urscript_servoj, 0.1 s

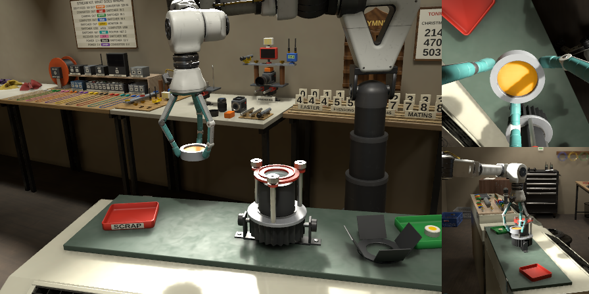R joints 61 86 -68 112 85 -84 -86, 439 -525 1037, 0 0 -100, -37 93 0, 66, tips 0 -37 199, 36 21 200, -35 20 200. Torso joints 497. Base. Camera 1385 -335 1364, -94 -12 -32, -11 99 -5
servoj([1.0583, 1.4986, -1.1802, 1.9520, 1.4895, -1.4722, -1.4964])
rq_move(159)
set_thumb([0.000, -0.037, 0.199])
set_index([0.036, 0.021, 0.200])
set_middle([-0.035, 0.020, 0.200])
set_torso([0.497])
set_base([0.000, 0.000, 0.0000])

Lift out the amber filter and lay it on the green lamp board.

servoj([0.9564, 1.5002, -1.2455, 1.9009, 1.4281, -1.3143, -1.5336])
rq_move(181)
set_thumb([0.000, -0.024, 0.197])
set_index([0.017, 0.010, 0.196])
set_middle([-0.017, 0.010, 0.196])
